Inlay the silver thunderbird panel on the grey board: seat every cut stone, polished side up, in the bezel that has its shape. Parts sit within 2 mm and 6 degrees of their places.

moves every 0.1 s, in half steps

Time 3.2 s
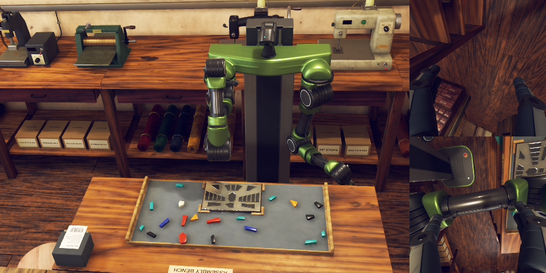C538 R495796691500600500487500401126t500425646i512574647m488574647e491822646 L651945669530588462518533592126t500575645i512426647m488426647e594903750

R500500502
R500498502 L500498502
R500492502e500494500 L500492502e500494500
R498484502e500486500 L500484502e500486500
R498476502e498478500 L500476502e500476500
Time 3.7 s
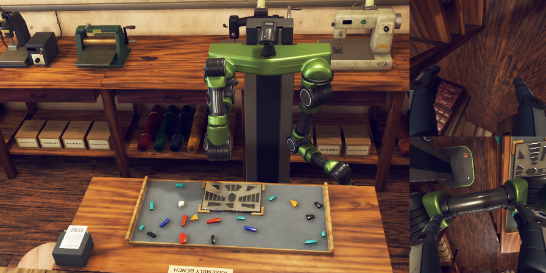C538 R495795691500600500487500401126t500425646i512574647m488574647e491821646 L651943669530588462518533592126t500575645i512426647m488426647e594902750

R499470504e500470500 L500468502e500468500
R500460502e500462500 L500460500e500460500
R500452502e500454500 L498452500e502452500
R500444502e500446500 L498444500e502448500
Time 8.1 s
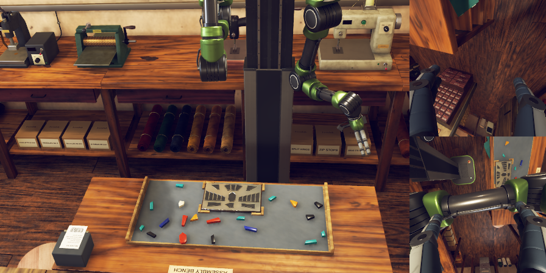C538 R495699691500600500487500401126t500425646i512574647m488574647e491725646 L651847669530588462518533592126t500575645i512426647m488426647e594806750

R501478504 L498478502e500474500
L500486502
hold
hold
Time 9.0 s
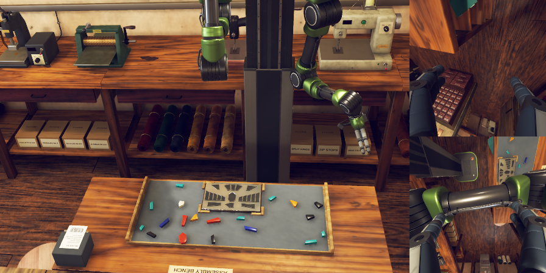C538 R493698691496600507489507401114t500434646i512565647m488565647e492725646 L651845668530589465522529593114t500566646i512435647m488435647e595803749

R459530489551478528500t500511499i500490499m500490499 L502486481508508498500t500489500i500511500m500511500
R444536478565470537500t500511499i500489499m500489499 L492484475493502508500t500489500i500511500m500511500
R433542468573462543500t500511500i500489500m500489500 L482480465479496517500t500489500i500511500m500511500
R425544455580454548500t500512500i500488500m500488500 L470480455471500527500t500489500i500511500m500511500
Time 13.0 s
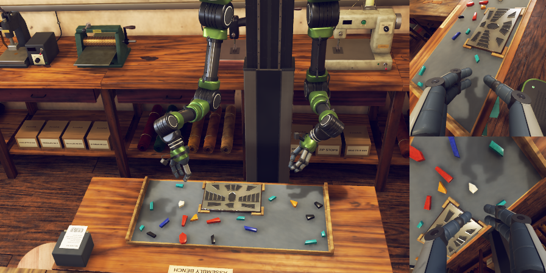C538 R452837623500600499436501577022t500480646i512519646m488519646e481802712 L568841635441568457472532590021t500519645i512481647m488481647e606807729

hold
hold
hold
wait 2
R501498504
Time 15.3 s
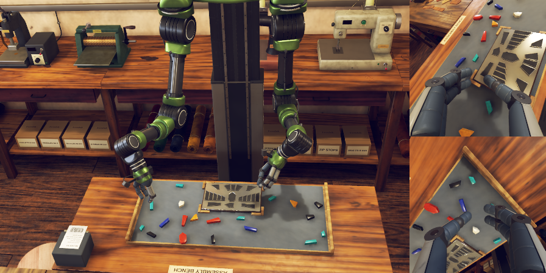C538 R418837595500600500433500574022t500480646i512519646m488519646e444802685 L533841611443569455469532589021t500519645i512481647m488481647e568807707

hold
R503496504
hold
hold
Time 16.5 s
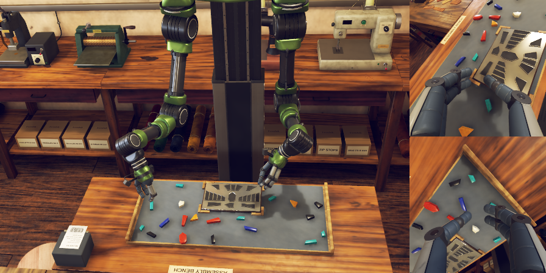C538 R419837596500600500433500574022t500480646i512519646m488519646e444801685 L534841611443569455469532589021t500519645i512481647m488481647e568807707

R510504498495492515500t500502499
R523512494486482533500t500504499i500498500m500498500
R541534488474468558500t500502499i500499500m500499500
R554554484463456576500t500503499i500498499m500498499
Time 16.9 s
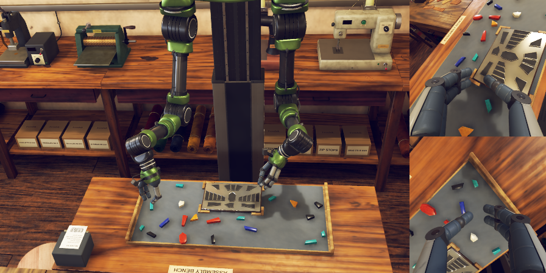C538 R422840594481598490426492567018t500483645i512518646m488518646e448803689 L534841611443569455469533589021t500519645i512481647m488481647e568807707

R562578483449448587500t500498500i500499500m500499500
R562594481441446588500t500498501
R554598484439448578500
R545588488445456565500
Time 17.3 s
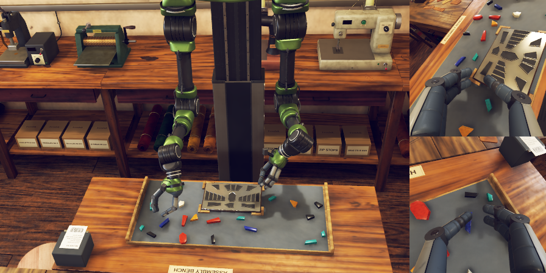C538 R430854590449572453417473549019t500481645i512517646m488517646e458807708 L534841612443568455469533589021t500519645i512481647m488481647e568807707

R528562495461470542500
hold
hold
R502502502
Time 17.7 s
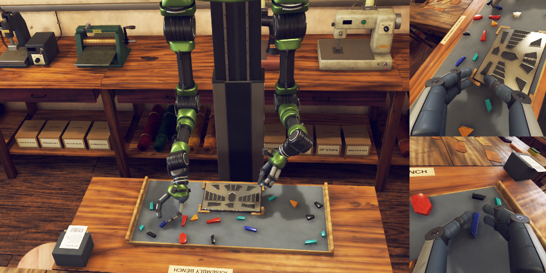C538 R433860589445557439417468545019t500481646i512517646m488517646e459807715 L534841611443569455469532589021t500519645i512481647m488481647e568807707

hold
hold
R501510504500500502500
R501522506
R501532504
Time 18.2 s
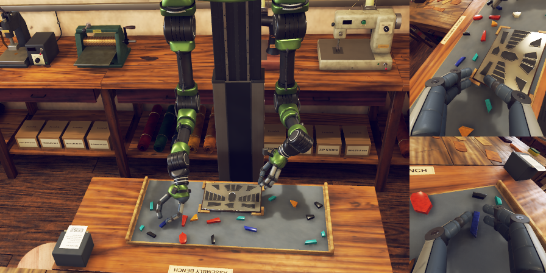C538 R433861589445557439417467545019t500481646i512517646m488517646e459807715 L534841612443568455469533589021t500519645i512481647m488481647e568807707

R500534502500502500500t500505500i500497500m500497500
R500528502i500496500m500496500
R500520502t500505500i500496500m500496500
Rt500504500i500496500m500496500
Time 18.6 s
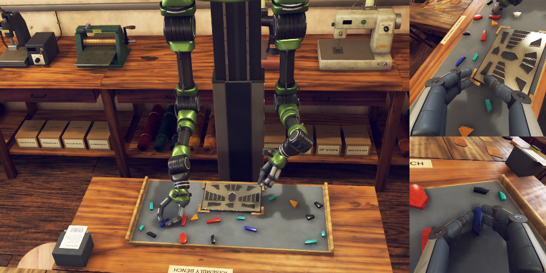C538 R433866589444557440417467546011t500486645i512514646m488514646e459807714 L534841611443568455469532589021t500519645i512481647m488481647e568807707

Rt500501500i500499500m500499500
Rt500503499i500499500m500498500
Rm500498499
Rt500503499i500498500m500497499
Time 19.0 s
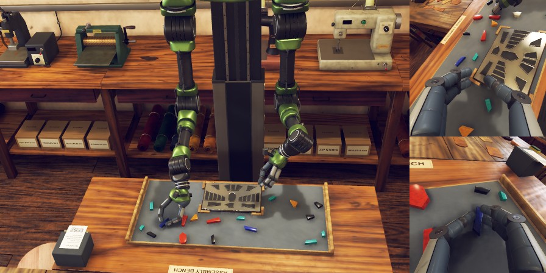C538 R433866589444557439417467546008t500488645i512512646m488514647e459807714 L534841611443568455469532589021t500519645i512481647m488481647e568807707

hold
hold
R501482506
R506458509502498500500
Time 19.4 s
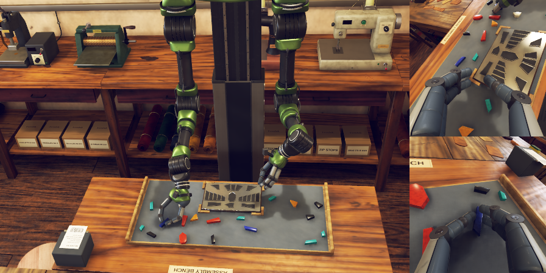C538 R433866589444557440417467545007t500488645i512511646m488513646e459807714 L534841611443568455469532589021t500519645i512481647m488481647e568807707

R529436527500488500500
R556428549500478500500 L496498503t500502500i500499500m500499500
R587446576500466500500 L479500498505492495500
R606468590500458500500 L454502492510484488500
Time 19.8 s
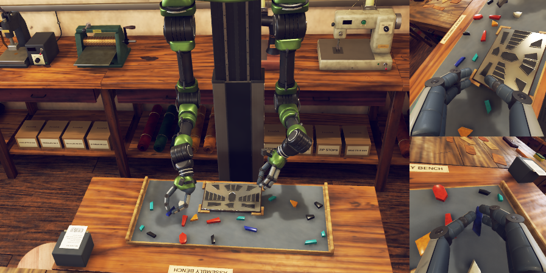C538 R443856597452558433412467534007t500488645i512511646m488514646e459807724 L532842611445570455467532589023t500521645i512481647m488481647e568807707

R618488600500454500500 L418506483519472480500
R620496602498452500500 L387512474526464475500
R622500602500450500500 L364520468531456472500
R618502600500452500500 L349524465535452471500
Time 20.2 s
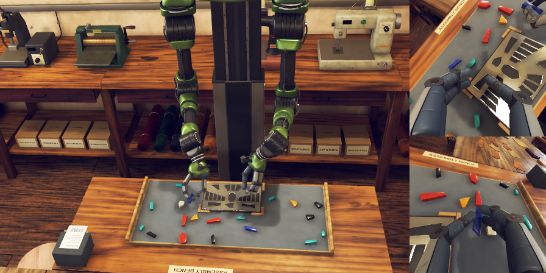C538 R463855613471557423406467510007t500488645i512511646m488514646e457803741 L515844606465583457454525585023t500521645i512481647m488481647e568807699

R606512590500456498500 L343530466540448472500
R587520576500464498500 L341534464542448476500
R558518548500476498500 L343538464545448480500
L345538463545450482500
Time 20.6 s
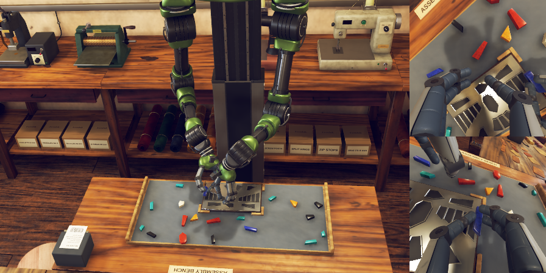C538 R476857624486557419406467493007t500488645i512511646m488514646e452800750 L490851600488595471433514573023t500521645i512481647m488481647e555803680

R512504510 L346532461548448485500
L351524462547450489500
L374530468541458492500
L407540478532468496500
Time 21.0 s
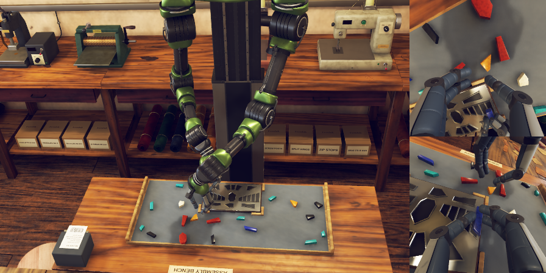C538 R477858624487558419406467492007t500488645i512511646m488514646e451800750 L467857595500600494417503556023t500521645i512481647m488481647e536789659

L447534487518480499500
L479520496
hold
Rm500496499 L502502502500498502500
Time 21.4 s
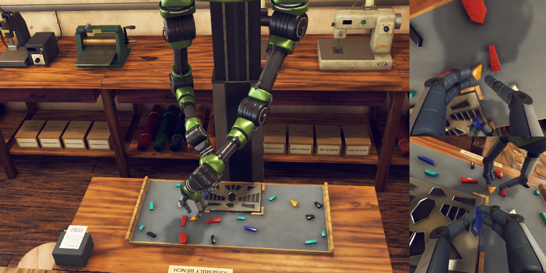C538 R477858624487558419406468492007t500488645i512511646m488514646e451799750 L463860594500600500414500550023t500521645i512481647m488481647e529781651

hold
hold
hold
R500506500 L502508502500504500500
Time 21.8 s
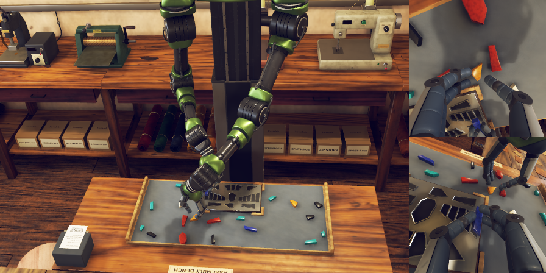C538 R477858624487558419406468492006t500488645i512511646m488513647e451800750 L463860594500600500413500550023t500521645i512481647m488481647e529781651

R500514500 L504520501500508502500
R500522500 L504528501
R500524500m500497499 L502532502t500496500i500504500m500504500
R502520500500502500500t500501500m500499500 L503526504t500495500i500505500m500505500
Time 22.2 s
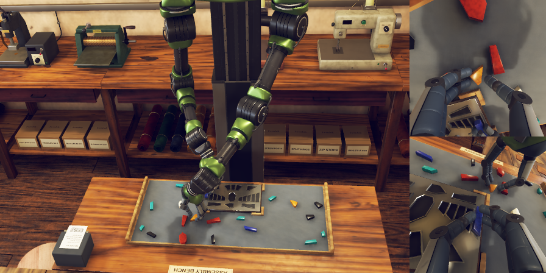C538 R477861624487558419406467492007t500488645i512511646m488513647e452800750 L463865594499600501415499553020t500519645i512482647m488482647e527778649

R502514502t500499500i500501500m500501500 L502518502i500505500m500505500
Rt500498500i500503500m500502500 Lt500495500i500505500m500505500
Rt500496500i500504500m500503500 Lt500497499i500503499m500503499
Rt500497500
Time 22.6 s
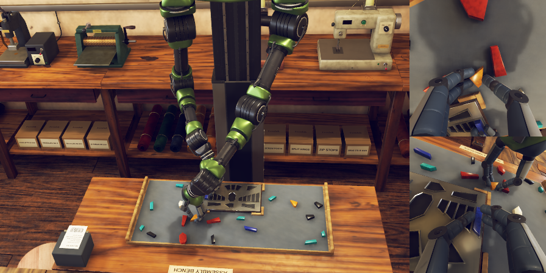C538 R477863624487558419406468492012t500485645i512513646m488516647e452800749 L463867594499600500415499553013t500516645i512486647m488486647e526776647

Ri500503500m500501500 Lt500496499i500503499m500504499
Rt500498500
Lm500503499
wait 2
R500476500
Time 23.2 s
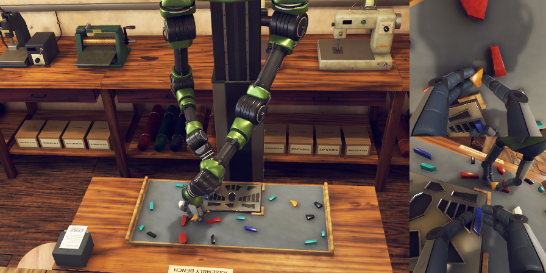C538 R477863624487558419406468492016t500483645i512516646m488516647e452800749 L463867594499600500415499553012t500515645i512486647m488486647e526776647

R493452497 L503496504
R466434494500498500500 L503478504498502500500
R433434490504494501500t500498500i500502500m500501499 L502452502498506500500
R402452485508490501500 L506418501498528502500
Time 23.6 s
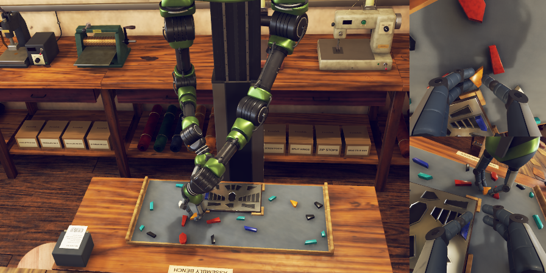C538 R470853623488559420406468490017t500482645i512516646m488516646e455800751 L463863594499600500416499555012t500515646i512486647m488486646e528778649

R383474483513488502500t500499500m500501500 L515402505496554503500
R380492477521488502500 L546420528494582501500
R382500475525486504500 L572452550489600498500
R374506478518486501500 L585478562477608498500
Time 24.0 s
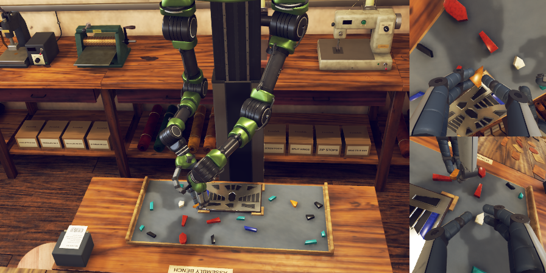C538 R451852619494567426407468480019t500481645i512517646m488517647e467803740 L470851598497600496448502585012t500515646i512486647m488486646e531783653

R363508482506486497500 L580492559464610503500
R352510480499484496500 L568496551450606507500
R350514479502484498500 L561496542443602510500
R368528479506486499500 L558496538440602507500
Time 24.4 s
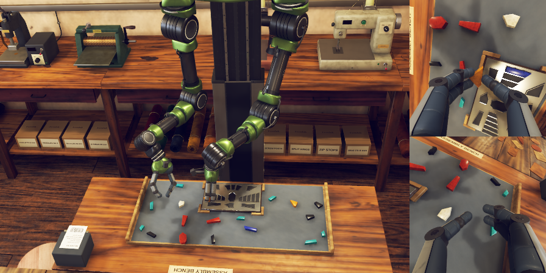C538 R428854615502568426409471471019t500481645i512517646m488517647e465807722 L480850605484595473503527596012t500515646i512486647m488486646e541796668

R398540486510490500500 L559498536443602500500
R438534493 L562498537450606491500
L566500541458608481500
L569500542466610472500
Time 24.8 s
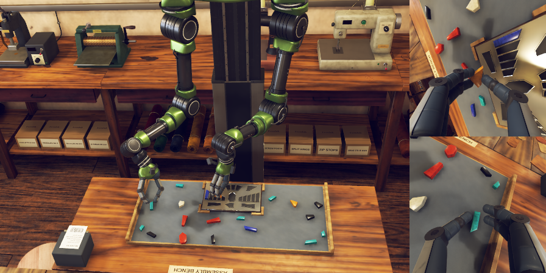C538 R417859614505570429410472466019t500481645i512518646m488517647e457807712 L490850610468587462555550567012t500515646i512486647m488486646e552804683

L569504542475610464500
L568506540486608456500
L566508541495608450500
R500500500 L567510545504606446500
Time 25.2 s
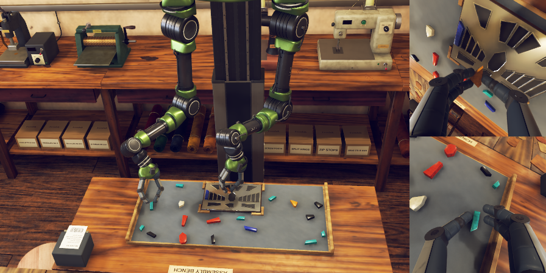C538 R417859614504571429410472467019t500481645i512518646m488517647e457807712 L500851617469592475592536517012t500515646i512486647m488486646e558806691

L570512550510604443500
L573512552513606447500
L573510552514608453500
L568510547509612462500
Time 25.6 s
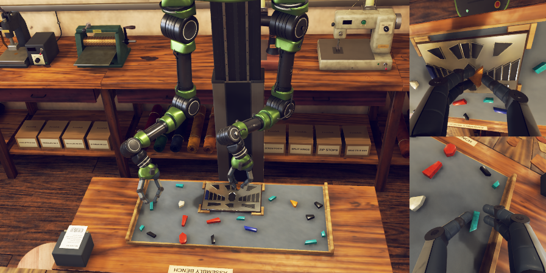C538 R417860614504571429410472467019t500481645i512518646m488517647e457807712 L512853625487599494592510462012t500515646i512486647m488486646e561807696

L562512539503610471500
L557522536500600478500
L551530535501584484500
L535526526500556490500
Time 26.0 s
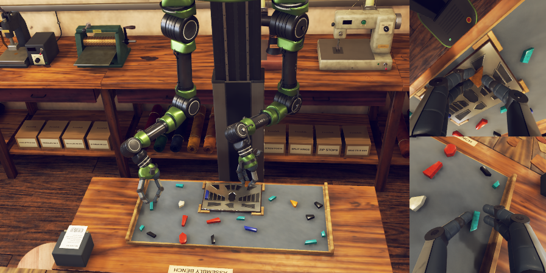C538 R417860614504571429410472467019t500481645i512518646m488517647e457807712 L521857631498600500560501420012t500515646i512486647m488486646e571807705

hold
L509506506
hold
hold
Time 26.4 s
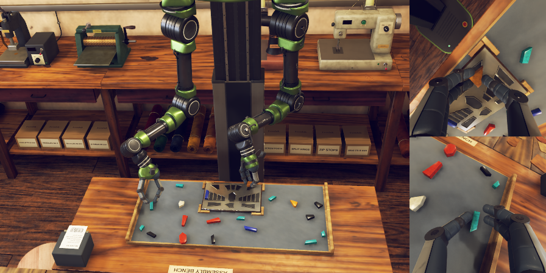C538 R417860614504571429410472467019t500481645i512518646m488517647e456807711 L522858632499600500553500415012t500515646i512486647m488486646e574807708

hold
R503510504 L501508504500502500500
R503520504 L499516506500504498500
R500532502 L499524506
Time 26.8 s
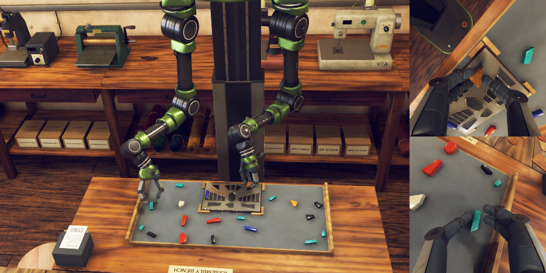C538 R417862614504571429410472467019t500481645i512518646m488517647e456807711 L522860632500600500552500414012t500515646i512486647m488486646e574807709

R500534502t500504500i500496500m500496500 L501526504t500497499m500502500
R500528502t500505500m500495500 L500520502t500499500i500501500m500501500
R500518502i500496500m500495500 L502514502t500501500i500499500m500499500
R500510502t500505500i500496500m500495500 Lt500502500i500498500m500498500
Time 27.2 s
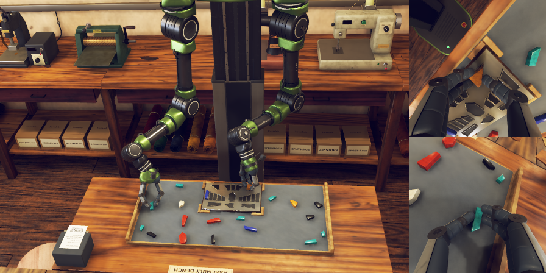C538 R417866614504570429410472466010t500486645i512514646m488513647e456807711 L522863632500600499551499414014t500516646i512485647m488485647e574807709

Rt500501500i500499500m500499500 Lt500504500i500496500m500496500
Rt500503499i500499499m500498499 Lt500503500
Rt500502499 L498500500m500499500
Rt500503499i500498500m500496499 L498500500
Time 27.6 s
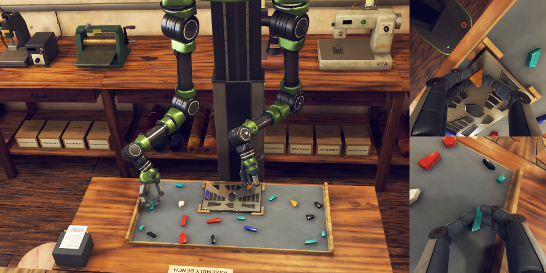C538 R417866614504570429410472467008t500487645i512512646m488513646e456807711 L523863632500600499551499414021t500519646i512482647m488482647e574807709

R500504502502500500500
R500504502
hold
R500490502 L500488502
R502468502 L502466502
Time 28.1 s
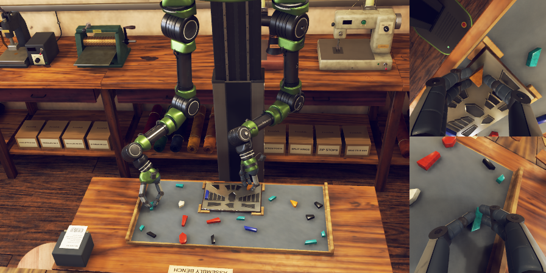C538 R417866614504571429410472466007t500488645i512511646m488512647e456807711 L523863632500600499551499414020t500519646i512482647m488482647e574807709

R519442503 L520448500500496500500
R551422503500502500500m500496499 L554440496500488500500
R592428505500504500500 L592442493500482500500t500499500i500501500
R629448507500506500500 L621444492500476500500
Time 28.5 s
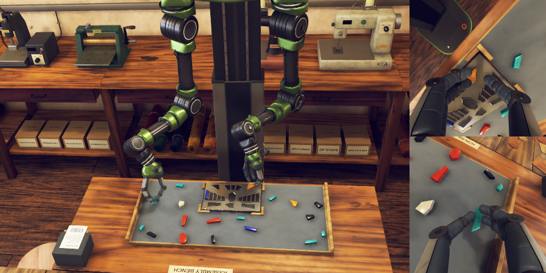C538 R423856614504571430410472467007t500488645i512511646m488512647e460807715 L529855631500600500556500417020t500519646i512482647m488482647e576807711

R652474507498506500500 L637444491500472500500
R660488507498506500500 L640442489500472500500
R658496508498506498500 L642442488500472500500
R656498508498506498500 L642440488500472498500
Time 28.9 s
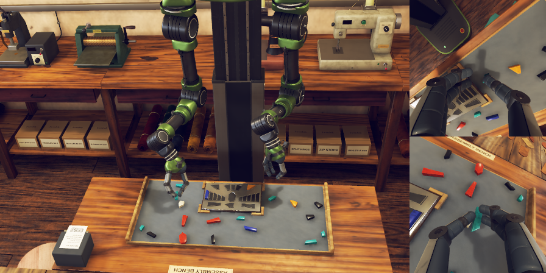C538 R448853615500571430409472471007t500488645i512511646m488512647e465806728 L551846629499600500567501426019t500519646i512482647m488482647e576806719

R656500508498506498500 L644442488500470498500
R658500508500506498500 L644444488500470498500
R662500507500506498500 L646446487500470498500
R666500506500506498500 L646448487500470498500
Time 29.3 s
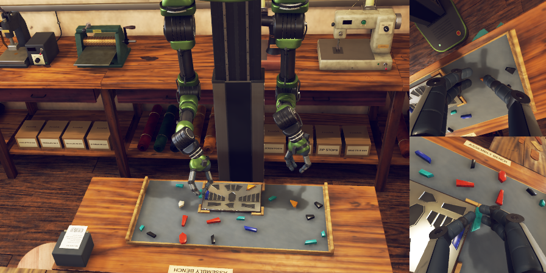C538 R473853615497571430408472475007t500488645i512511646m488512647e459804736 L574837627499600500579501438019t500519646i512483647m488482647e571806720

R668500506498506498500 L648452487500470498500
R668500506498506498500 L650456487500470498500
R670500505498506498500 L652460486500470498500
R670500505500506498500 L652464486502468498500
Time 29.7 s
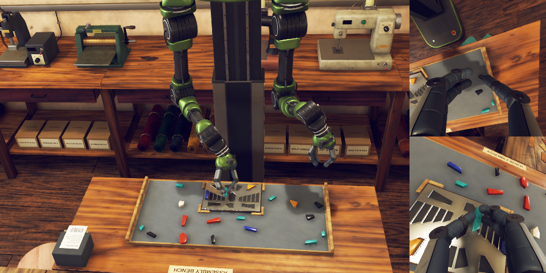C538 R500853616494571430407471479007t500488645i512511646m488512647e451805730 L598829625499600500588501452019t500519646i512483647m488482647e567807711

R656508506500506498500 L642470488502470498500
R633520506500506498500 L626478489500474498500
R594526505 L596486493499482496500
R554518504 L557492498
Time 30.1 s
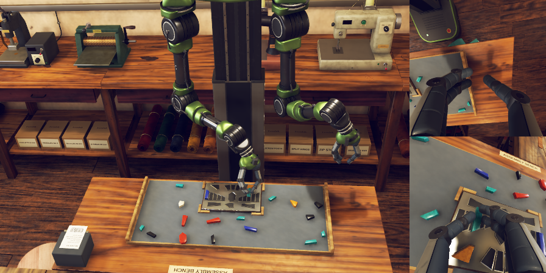C538 R523856616492571430406472482007t500488645i512511646m488512647e455807719 L619826623499600500594501466019t500519646i512483647m488482647e570807700

L525494502500494498500
R505502505
hold
hold
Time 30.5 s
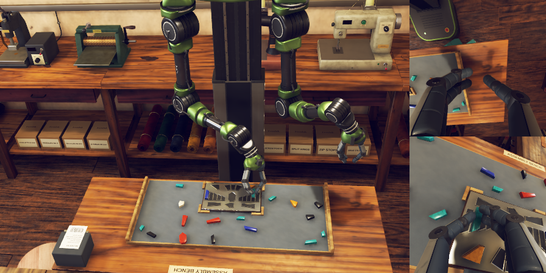C538 R525857617492571430406472482007t500488645i512511646m488512647e456807717 L622825623500600500595500468019t500519646i512483647m488482647e571807698

hold
Rm500495498
R498500500
R496500501
